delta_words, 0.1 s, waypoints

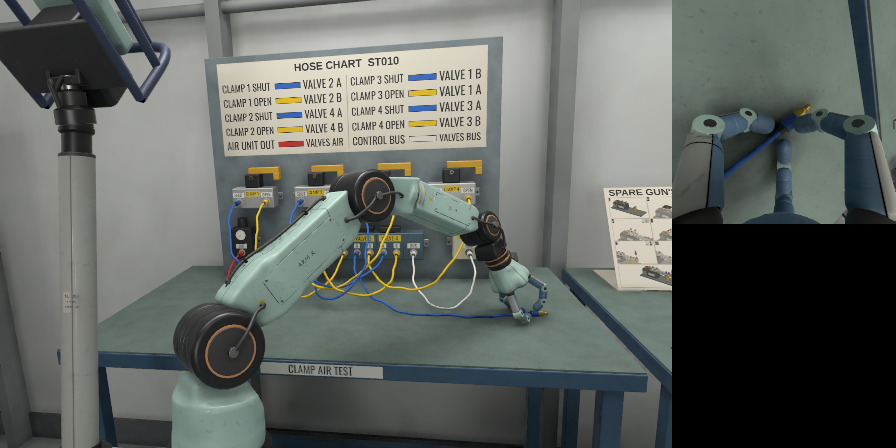R 452 456 1072, 50 87 0, 41 -24 -88, 24, tips 0 -20 132, 18 10 133, -17 10 132. Base. Camera 463, -1 19 98, 100 4 0

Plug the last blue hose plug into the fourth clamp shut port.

R right 0 open 1t500501501i501501500m500499500 B500500500
